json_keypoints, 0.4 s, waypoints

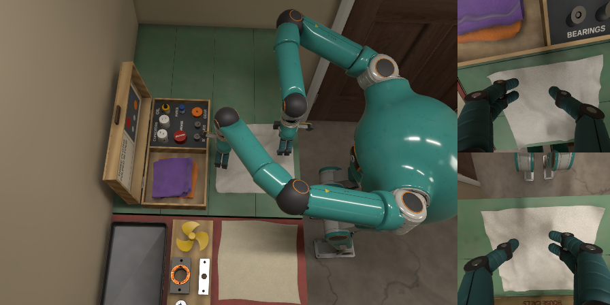R 392 -64 836, 1 0 -100, -2 100 0, 48, tips 0 -33 146, 12 32 147, -12 32 147. L 587 -9 837, -1 0 -100, -22 -97 0, 48, tips 0 33 145, 12 -32 147, -12 -32 147. Base. Camera 615 608 2126, -3 -44 -90, -100 -2 4
{"right": {"points": [390.6, -64.6, 955.7, 392.3, -97.9, 835.6, 390.9, -30.2, 835.8], "thumb": [0.0, -32.9, 145.9], "index": [11.5, 31.9, 146.9], "middle": [-11.5, 31.7, 147.3]}, "left": {"points": [587.8, -9.5, 957.0, 579.5, -42.5, 837.0, 594.7, 23.7, 837.0], "thumb": [0.0, 33.1, 145.5], "index": [11.5, -31.9, 146.6], "middle": [-11.5, -31.9, 146.7]}, "base": [0.0, 0.0, 0.000]}

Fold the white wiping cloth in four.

{"right": {"points": [360.8, -45.9, 930.3, 362.4, -78.1, 809.8, 360.0, -10.1, 810.8], "thumb": [0.0, -33.2, 146.0], "index": [11.5, 32.1, 146.9], "middle": [-11.5, 32.1, 147.3]}, "left": {"points": [588.6, -35.5, 929.4, 588.0, -68.3, 809.0, 587.5, 0.4, 809.9], "thumb": [0.0, 33.8, 145.5], "index": [11.5, -32.6, 146.6], "middle": [-11.5, -32.7, 146.7]}, "base": [0.1, 0.0, 0.000]}
